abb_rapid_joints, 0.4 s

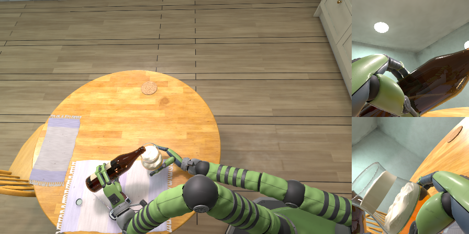R joints -70 102 -3 27 -8 -19 93, 336 735 84, -34 94 -3, 94 34 0, 94, tips 14 -11 146, 23 101 144, 6 96 144. L joints 58 23 -42 105 134 90 -123, 269 888 165, 83 36 -42, -22 -47 -85, 79, tips 13 8 144, 22 -86 144, 6 -86 144. Torso joints 275. Camera -8 554 1152, 48 6 -87, 3 -100 -5
T_ROB_R: MoveAbsJ [-69.6,101.8,-3.2,27.0,-8.3,-18.8,93.2], vmax, fine, tool0;
T_ROB_R: g_MoveTo 94.0;
T_ROB_R: Set_thumb [13.8,-10.7,146.3];
T_ROB_R: Set_index [22.8,100.8,143.6];
T_ROB_R: Set_middle [5.6,95.8,144.0];
T_ROB_L: MoveAbsJ [57.9,23.2,-41.8,105.5,133.5,90.2,-123.4], vmax, fine, tool0;
T_ROB_L: g_MoveTo 78.8;
T_ROB_L: Set_thumb [13.2,7.5,144.2];
T_ROB_L: Set_index [22.5,-86.0,143.9];
T_ROB_L: Set_middle [5.7,-86.5,144.2];
Set_torso [274.9];

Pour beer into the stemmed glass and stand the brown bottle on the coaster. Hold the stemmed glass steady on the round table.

T_ROB_R: MoveAbsJ [-69.6,101.6,-3.2,27.3,-8.2,-18.9,93.1], vmax, fine, tool0;
T_ROB_R: g_MoveTo 79.5;
T_ROB_R: Set_thumb [14.8,-0.9,148.5];
T_ROB_R: Set_index [22.0,89.0,144.1];
T_ROB_R: Set_middle [6.4,87.9,143.1];
T_ROB_L: MoveAbsJ [57.8,23.0,-41.8,105.5,133.4,90.2,-123.5], vmax, fine, tool0;
T_ROB_L: g_MoveTo 63.3;
T_ROB_L: Set_thumb [14.7,-22.8,148.5];
T_ROB_L: Set_index [21.8,-64.9,140.6];
T_ROB_L: Set_middle [5.8,-75.1,142.2];
